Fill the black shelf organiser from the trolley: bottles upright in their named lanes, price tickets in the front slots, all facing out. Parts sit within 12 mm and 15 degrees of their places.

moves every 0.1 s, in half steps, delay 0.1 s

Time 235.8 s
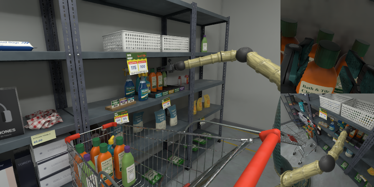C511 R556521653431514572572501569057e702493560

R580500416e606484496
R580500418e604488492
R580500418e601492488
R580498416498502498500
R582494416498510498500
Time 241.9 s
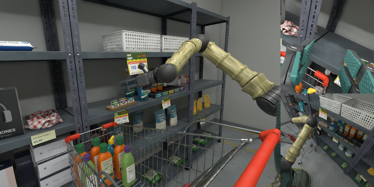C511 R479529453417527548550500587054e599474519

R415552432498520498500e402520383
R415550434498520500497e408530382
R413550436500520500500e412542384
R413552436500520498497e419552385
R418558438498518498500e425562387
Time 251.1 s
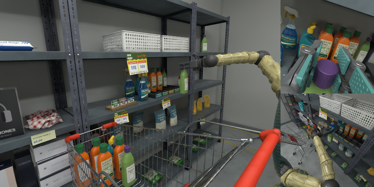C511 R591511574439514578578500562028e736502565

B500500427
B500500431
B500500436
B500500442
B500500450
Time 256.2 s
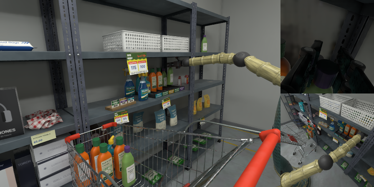C511 R583512696440509579580500560028e694503557

R502496498e502500500
Re502500500
R500498498e498500498
R496502498e490500497
R494506499
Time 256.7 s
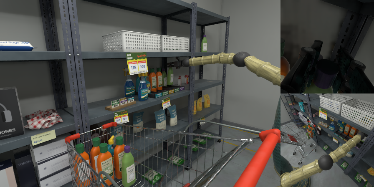C511 R583513696440509579580500560028e694503557

R496506498498500498500
R500506500
R500504500
R498508498500500498500
R498508500498500498500
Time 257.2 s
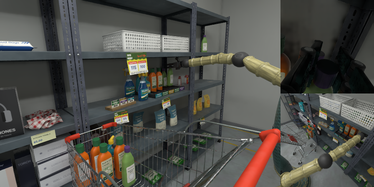C511 R582516697440511579580500560028e691503556

R496506498
R498504496
R500506500500500498500
R500506502498500498500
R496506498
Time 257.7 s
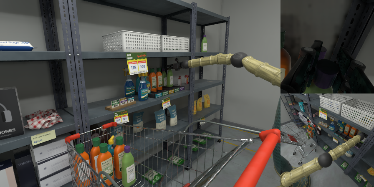C511 R582519698440513579580500561028e688504556

R498504496
R502506498
R502506498
R498506498
R500506498
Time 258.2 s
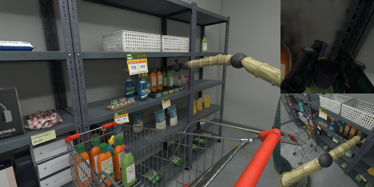C511 R581522698440513579580500560028e688505556

R500506496
R502504498
hold
hold
hold
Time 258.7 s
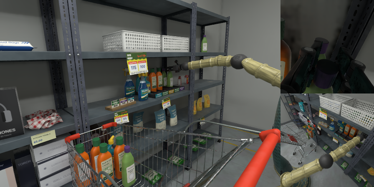C511 R581524698440513579580500560028e690507558

hold
hold
R502494496
hold
hold
hold
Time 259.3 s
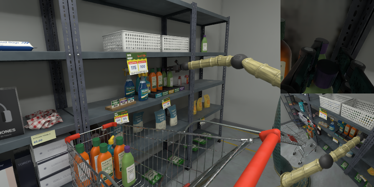C511 R581523698440513579580500560028e690507558

R500496496500500500521
R500498496
hold
hold
R500502500
R507502491
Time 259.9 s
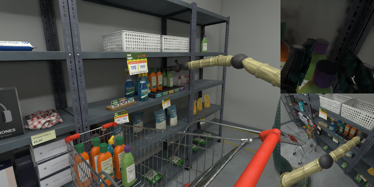C511 R581523697440513579580500560049e690507558

R516498478
R533496463498500498500
R543496444e605470510
R544494431e615480509
R541496430e605482502
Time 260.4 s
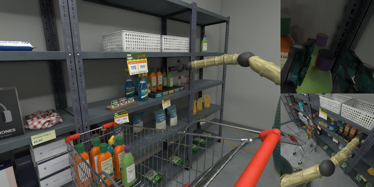C511 R588523689441514579580500560049e708503560

R538500432e590484497
R536500432e582486494
R540500434e580488492
R550500439500500500500e581490490
R555500440e581492488
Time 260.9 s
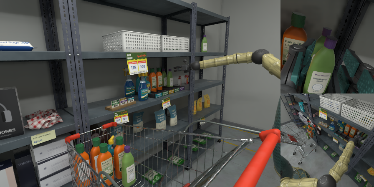C511 R599523670440514579580500560049e733499560

R553502441e579496486
R549502441e575496485
R549502443e573498483
R553500447e571498481
R559500450498504498500
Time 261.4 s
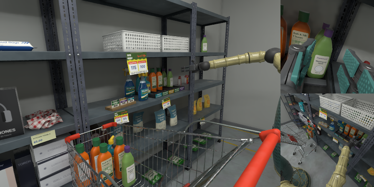C511 R612522656440513579580500560049e755498556

R565494445496514496500
R570490437494528497500
R575484428489536495500
R583484422487540493500
R586486417491534495500
